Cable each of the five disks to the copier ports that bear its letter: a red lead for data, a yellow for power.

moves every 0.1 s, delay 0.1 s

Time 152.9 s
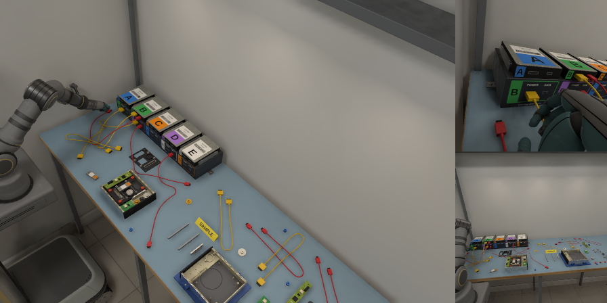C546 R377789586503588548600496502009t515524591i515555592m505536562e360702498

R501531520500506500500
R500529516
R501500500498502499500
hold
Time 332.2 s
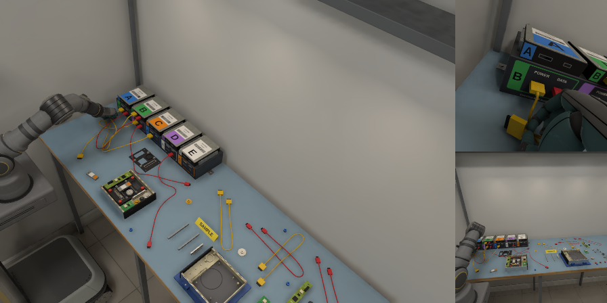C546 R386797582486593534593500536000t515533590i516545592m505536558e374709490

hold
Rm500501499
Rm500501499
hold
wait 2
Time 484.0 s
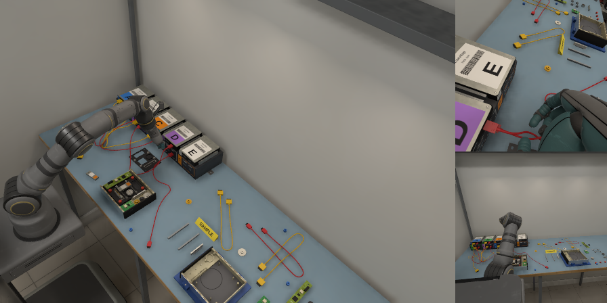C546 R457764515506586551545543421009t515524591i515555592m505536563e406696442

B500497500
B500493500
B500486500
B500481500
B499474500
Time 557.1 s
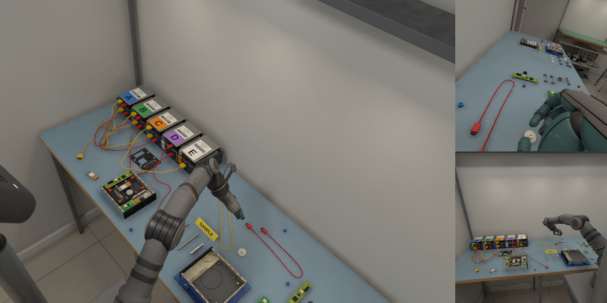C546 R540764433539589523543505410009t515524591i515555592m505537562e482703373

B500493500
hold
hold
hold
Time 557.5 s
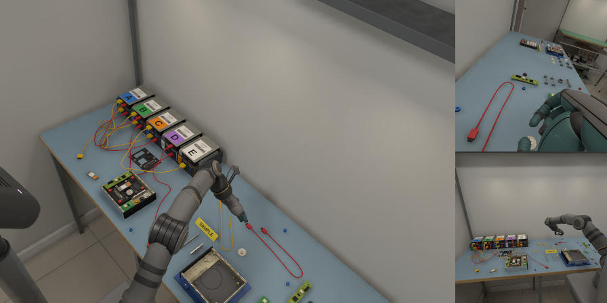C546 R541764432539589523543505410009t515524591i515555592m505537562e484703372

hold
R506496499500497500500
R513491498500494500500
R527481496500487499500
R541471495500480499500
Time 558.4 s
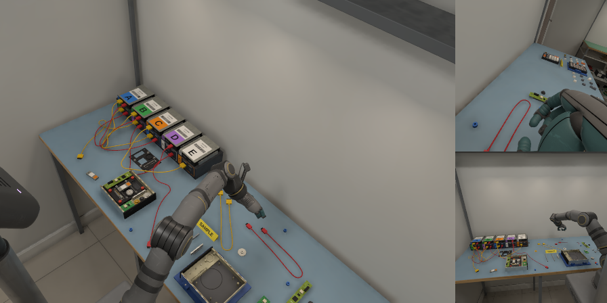C546 R555753431532589532564504424009t515524591i515555592m505537562e488698365

R555467494500461497500
R547476494500460497500
R537487496501459497500
R527498497501458497500
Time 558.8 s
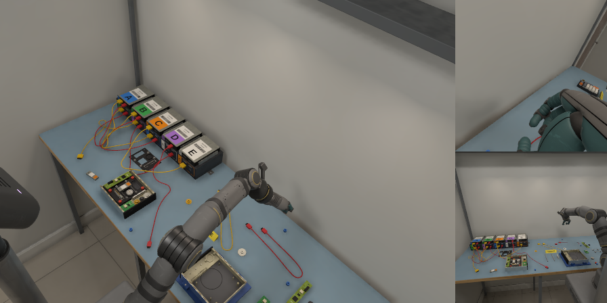C546 R572743429519589541589502454009t515524591i515555592m505537562e494694356

R515511498502457497500
R505522500502457497500
R493535501502457498500
R482544503502457498500e537518461
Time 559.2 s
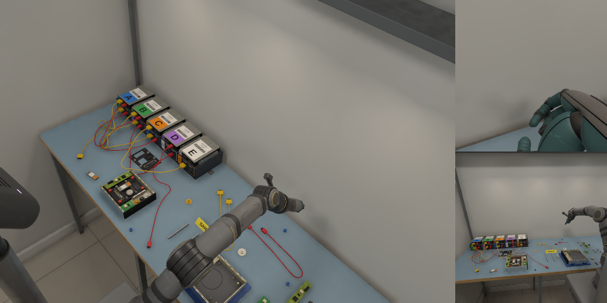C546 R578745429502589546600500497009t515524591i515555592m505537562e500693346

R473554504502459498500e540526461
R466561505503461498500e543536462
R465565507503466499500e540543469
R466566508503471500500e536547478
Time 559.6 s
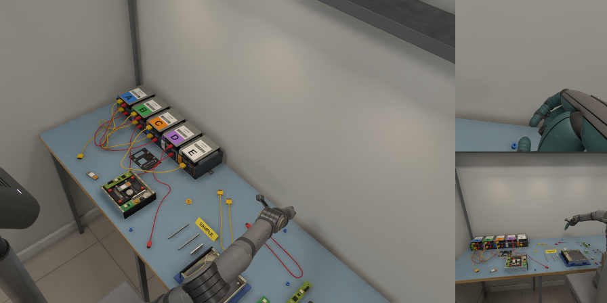C546 R571760429484589544592497538009t515524591i515555592m505537562e511699335

R472562509502478500500
R478556508502484500500
R485544507
R491532505
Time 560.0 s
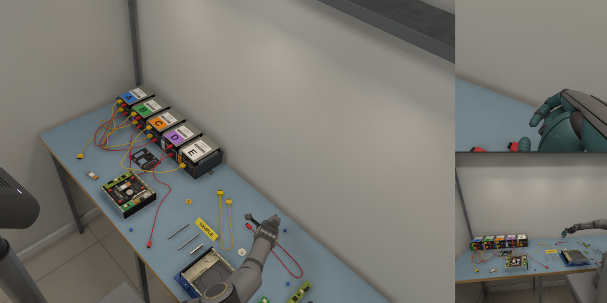C546 R562779432474588540579496561009t515524591i515555592m505537562e521712330

R495519503
hold
hold
hold
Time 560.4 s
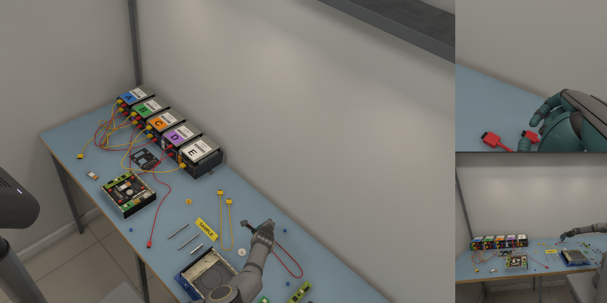C546 R559787433472587540576495564009t515524591i515555592m505537562e522717331

hold
hold
R499504503
R496510506
R492520512
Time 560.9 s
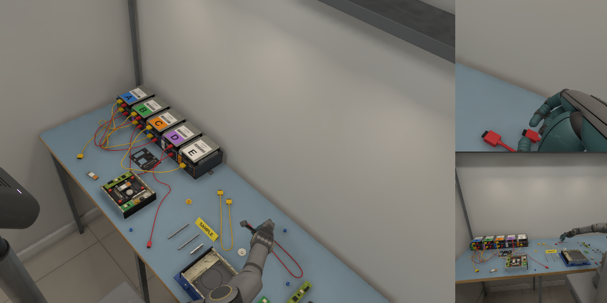C546 R559788433472587540576495564009t515524591i515555592m505537562e523717332

R489527516
R489530515
R491528512
R495522507
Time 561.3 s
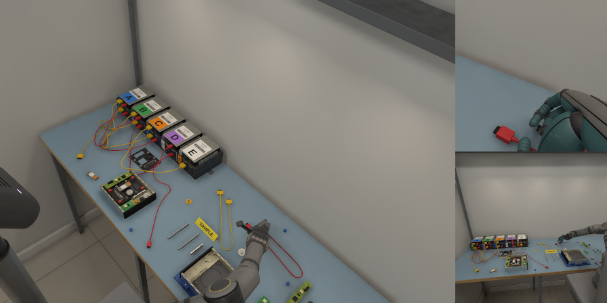C546 R556795438472587540576496564009t515524591i515555592m505537562e522719337

R498514504
R499508501
hold
hold
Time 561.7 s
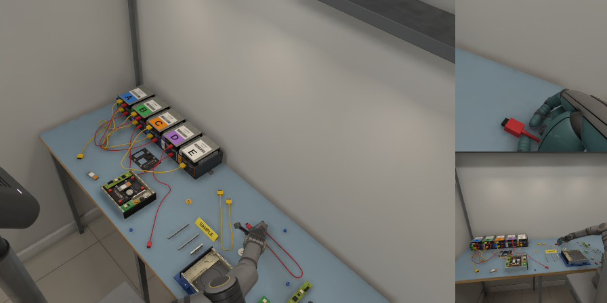C546 R555800439472587540576495564009t515524591i515555592m505537562e522721340

hold
Rt499501500i500497500
Rt499503500i500495500
Ri500495500
Rt500503500i501495500
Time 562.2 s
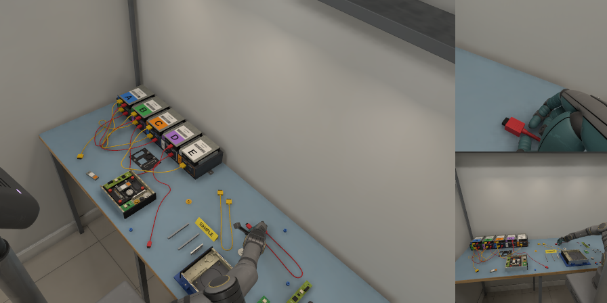C546 R555800439472587540576495564006t515526590i515552592m505537562e522721340

Rt500503500i501495500
Ri501495500
Rt499503500i500495500
Rt499504500i500495499
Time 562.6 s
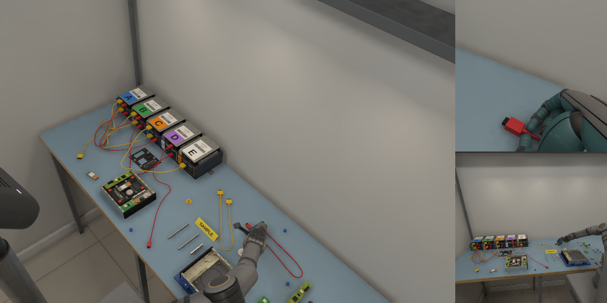C546 R555800439472587540576495564001t515528591i516546592m505537562e522721340

Rt499504500i500495499
Rt500504500i501495499
Rt500505500
Rt499503500i500498499
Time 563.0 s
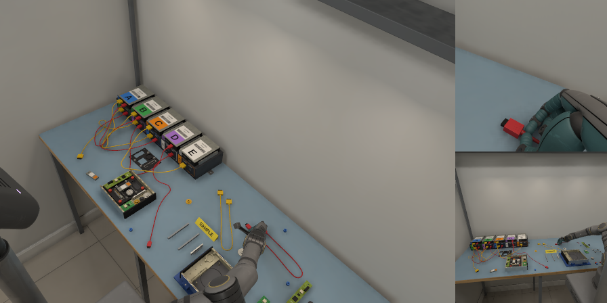C546 R555800439472587540576495564000t515530591i516542592m505537562e522721340

Rt500504498i501496497
Rt500507496i501493495m500500497
Rt501509495i502491494
R500498500i501491494
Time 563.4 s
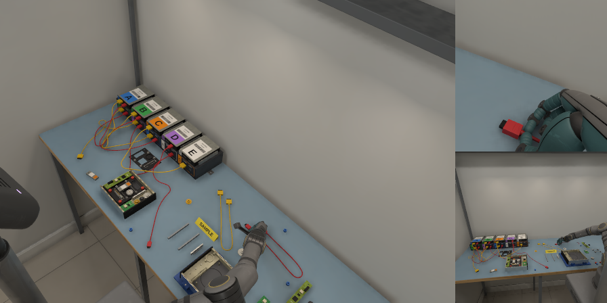C546 R555800439472587540576495564000t516530591i518542592m505537561e522721340

R500495500m500500497
R501488500
R501482500t500507497i501494496m500500497
R500480500t500505498i501495497
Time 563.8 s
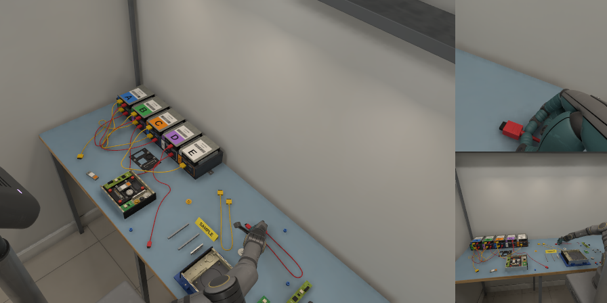C546 R555798439472587540576495564000t515530591i516542592m505537557e522721340

R500483500m500500498
R500489500m500500498
hold
R500497500
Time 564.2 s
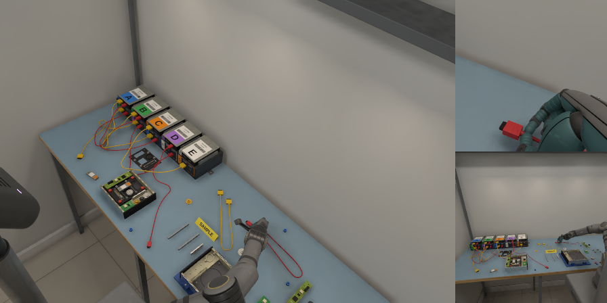C546 R555794439472587540576495564000t515530591i516542592m506537555e522718339

hold
hold
hold
R500497500500500502500e500500500
R501492499500500503500
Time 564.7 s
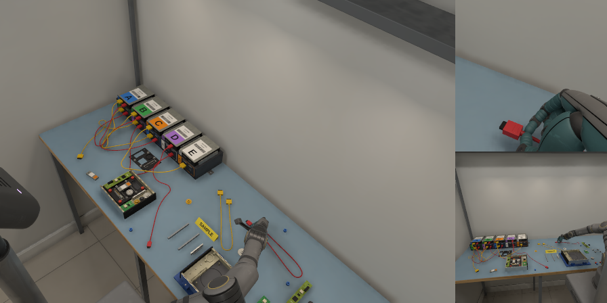C546 R555793439472587540576495564000t515530591i516542592m506537554e522718338

R506482495501500506500
R511471490503499508500
R518461482507499511500e514523459
R524453476512499513500e515534450
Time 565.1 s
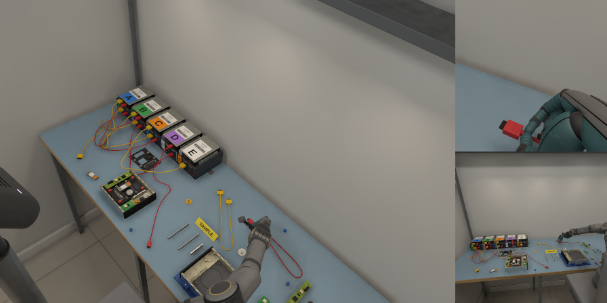C546 R557788438467585541577499564000t515530591i516542592m506537554e523719336

R529448471517500515500e514545448
R533445468521500517500t500506497i501494496e510553453
R534444467524500519500e506557463
R534444467526501521500t500507496i501493495m500501499e503556476
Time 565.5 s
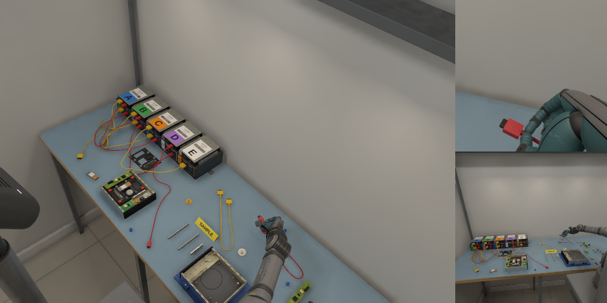C546 R564773430454571553576500565000t515530591i516542592m506537554e527730321

R533444470527502522500t501508496i502492495e499546485
R530445473527503522500t500509495i501492494e498540494
R526443478527505522500m500500499e496531496
R522441482526508521500i502491494
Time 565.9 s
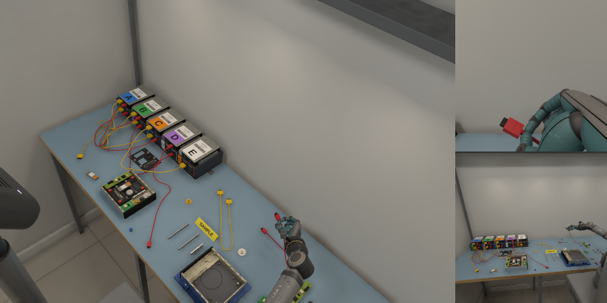C546 R573755422443543570577500563000t515531591i516542592m506538553e527745315

R518437488525512518500
R513432493522515515500
R508427499516518510500
R502423504511521506500
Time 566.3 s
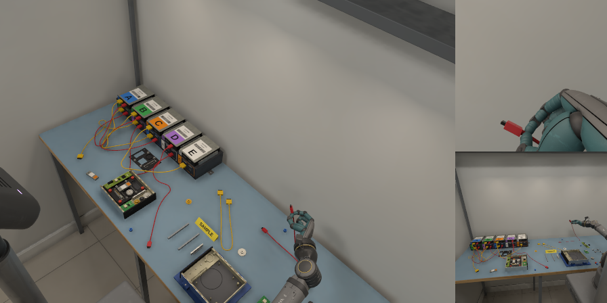C546 R579735419447513584585500553000t515531591i516542592m506538553e526750313

R496421510506523503500e495431480
R490423514503524501500
R485428518501523500500t500507497i501494496
R482434519500522500500t500505498i501495497
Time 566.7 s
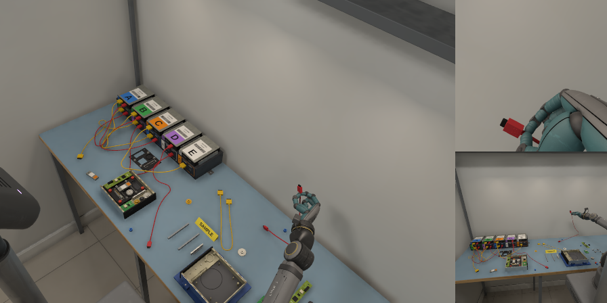C546 R579711422467506594595500533000t515530591i516542592m506538553e526734307

R480438521500521500500m500500501
R478438523500521500500
R477435523500521500500t500505497i501495496
R477430521501521500500t500506497i501494496
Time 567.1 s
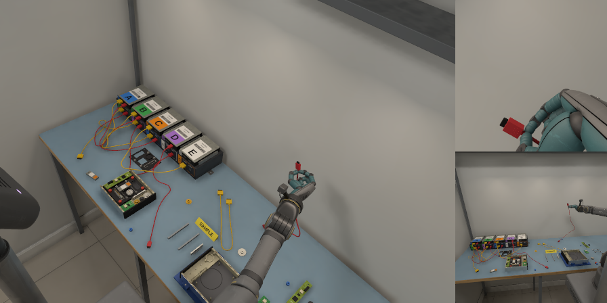C546 R573694429488507599599501512000t515530591i516542592m506538553e512699312

R478424516502520499500t500507496i501493495
R480421510502518499500t500508496i501492495e439473543
R483421505502515498500t500509495i501492494m500500499e461487529
R488427502502512499500t500508496e482497519
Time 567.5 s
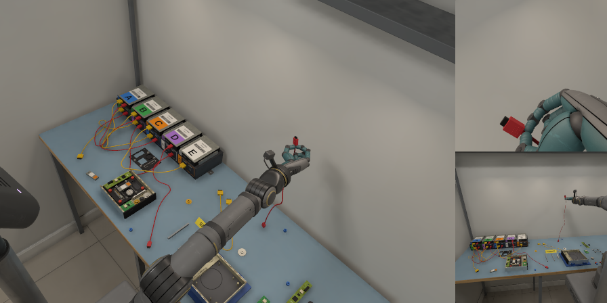C546 R568674435507507600600501493000t516531591i517542592m506538554e488681330

R491437504502511499500t500509495
R488448510502510500500t500508496i501492495
R482460517502511499500t500506497i500494496
R474473523504514498500t500505498i501495497
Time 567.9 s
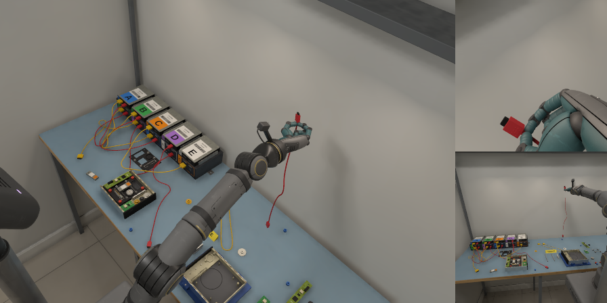C546 R565655436518505598598500482000t515531591i516542592m506538553e484680336

R468484526505516498500i501495497m500500501
R462490526506517497500
R458494524506517497500m500500502
R455496522506517496500
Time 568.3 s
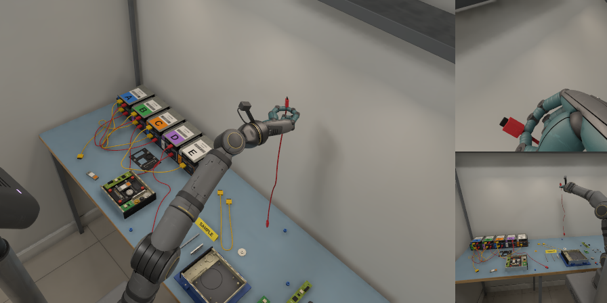C546 R556649444533501594594499467000t516530591i517542592m506538553e481682344

R454498519506516497500
R452498514505515497500
R452499510505514497500
R451499505504513497500
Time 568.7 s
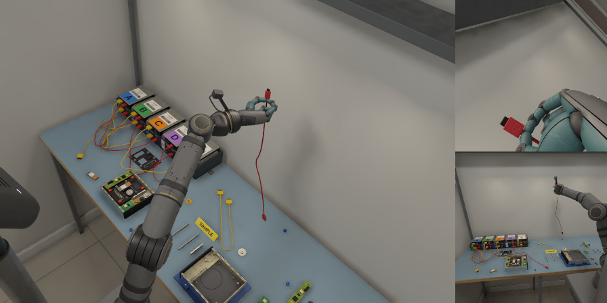C546 R542649449548495587587499451000t516530591i517542592m506538555e476683351

R451500502504513498500
R452500499504512498500
R454500496504511498500t500506497i500494496
R457500494504510498500t500507496m500500499
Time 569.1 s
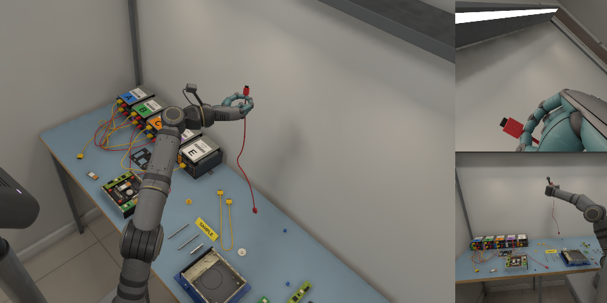C546 R528649450559490580580499440000t516530591i517542592m506538555e471685356

R460500493503509499500t500508496i501493495
R465500493502508499500t500505497i500495496m500500498
R470500493502507499500i501495497m500500499
R476500494502506499500i501495497m500500501
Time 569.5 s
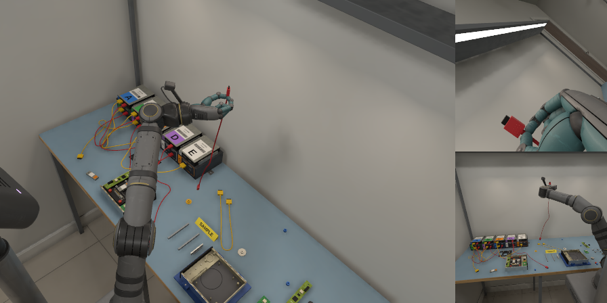C546 R516649448566486574574499433000t515530591i516542592m506538553e467686358

R482499495
R487499496501503500500
R492499497t500505498
R495500498500502500500
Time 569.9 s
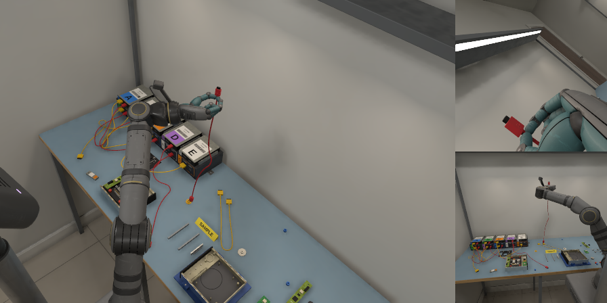C546 R510648447569485570571500430000t515530591i516542592m506538554e464687360

hold
hold
hold
hold
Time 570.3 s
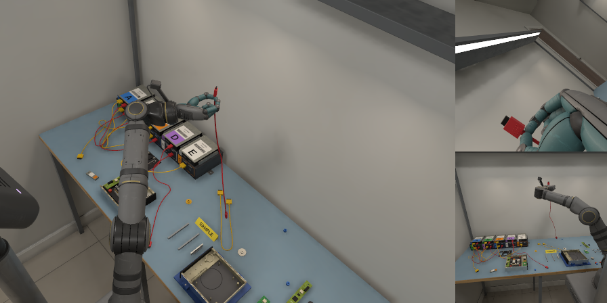C546 R508649446570485569570500429000t515530591i516542592m506538554e464687360

hold
hold
R503499499
hold
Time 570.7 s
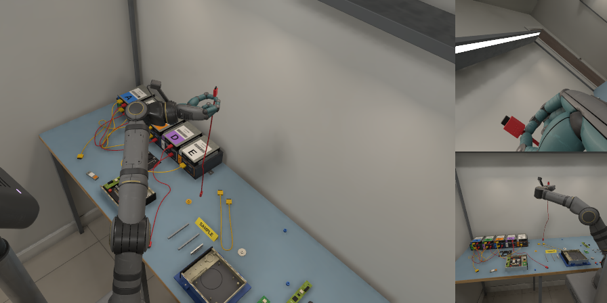C546 R508649446570485569570500429000t515530591i516542592m506538554e463687360

hold
hold
hold
hold
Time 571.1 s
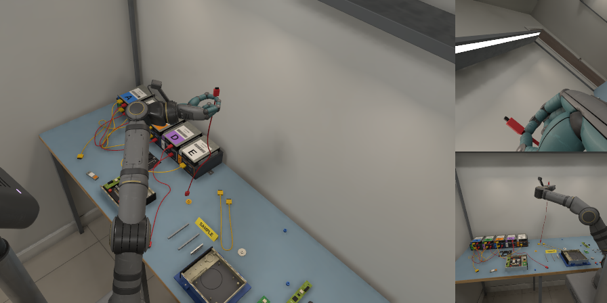C546 R509648446570485569570500429000t515530591i516542592m506538554e464687360

hold
hold
hold
hold
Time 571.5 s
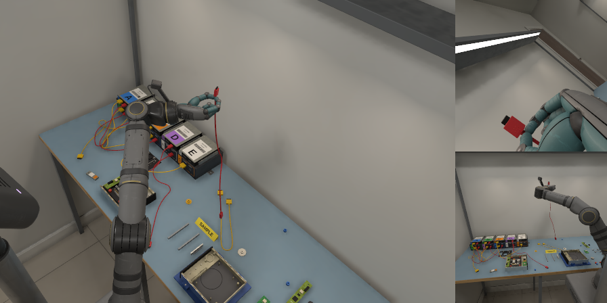C546 R509648446570485569570500429000t515530591i516542592m506538554e464687360

hold
B500502500
B500508500
B500516500
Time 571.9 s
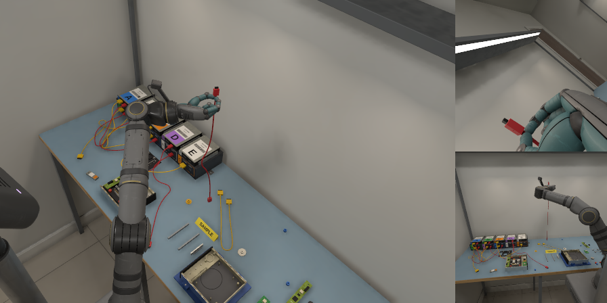C546 R509648446570485569570500429000t515530591i516542592m506538554e464687360

B500525500
B501533500
B501541500
B501548501
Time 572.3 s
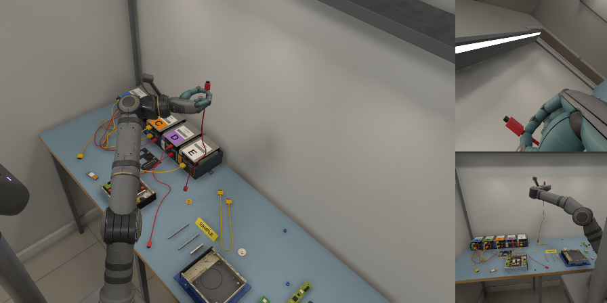C546 R501648454570485569570500429000t515530591i516542592m506538554e457687366

B500554501
B500560500
B501565500
B501570500
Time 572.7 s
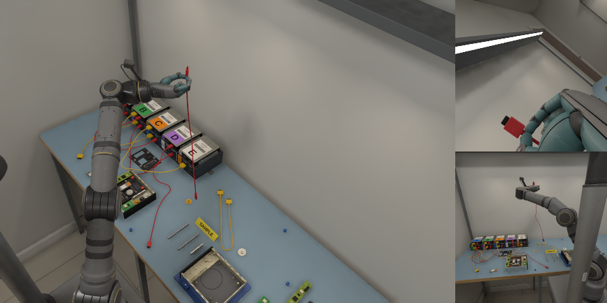C546 R485648469570485569570500429000t515530591i516542592m506538554e442687381

B501573501
B501576501
B501577501
B501578500
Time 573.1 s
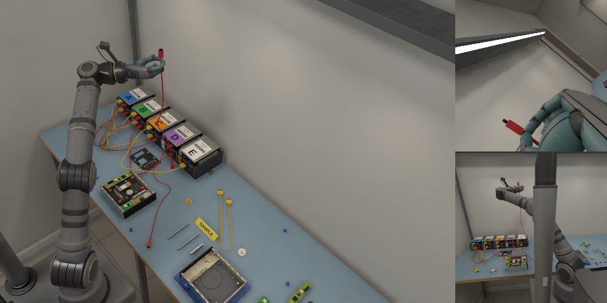C546 R464648490570485570570500429000t515530591i516542592m506538554e422687401

B501578500
B501576500
B501574501
B501570501
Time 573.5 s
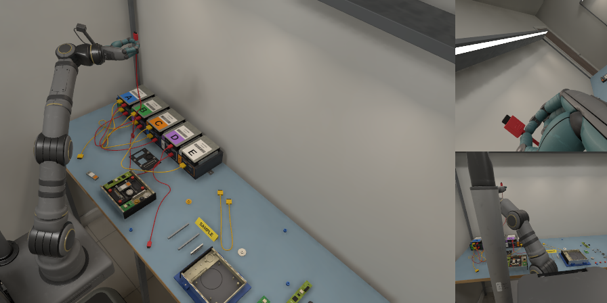C546 R441648512570485570570500429000t515530591i516542592m506538554e399687423

B501567500
B501561500
B500556500
B500549501
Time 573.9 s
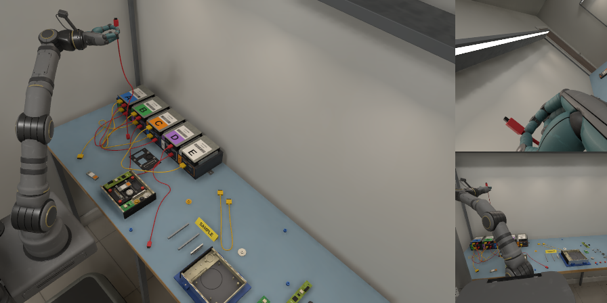C546 R422648530570485570570500429000t515530591i516542592m506538554e380687442

B500542500
B501534500
B501527500
B501518500
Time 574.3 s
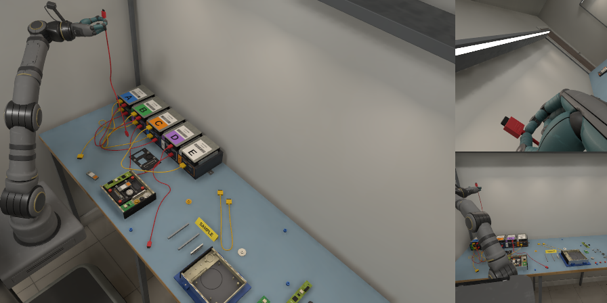C546 R411648541570485570570500429000t515530591i516542592m506538554e367687454

B500510500
hold
hold
hold
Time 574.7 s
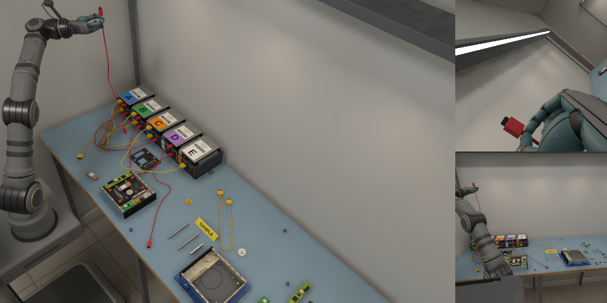C546 R408648544570485570570500429000t515530591i516542592m506538554e364687457

hold
hold
hold
hold
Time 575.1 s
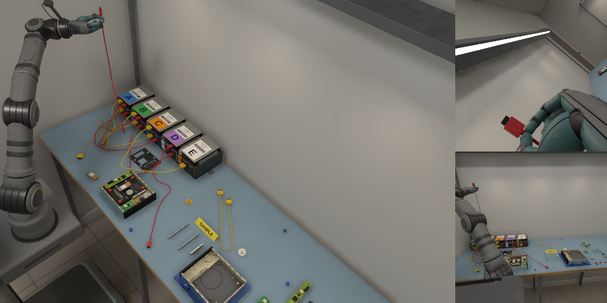C546 R408648544570485570571500429000t515530591i516542592m506538554e364687458

hold
hold
hold
hold
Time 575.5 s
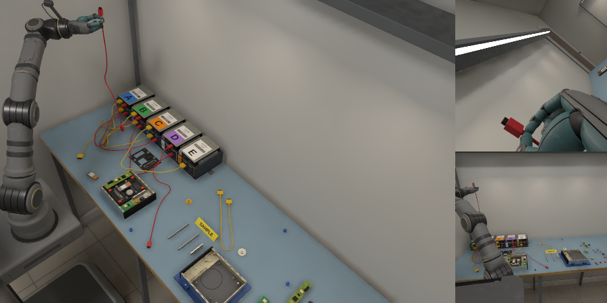C546 R408648544570485570571500429000t515530591i516542592m506538554e364687457

hold
hold
hold
hold
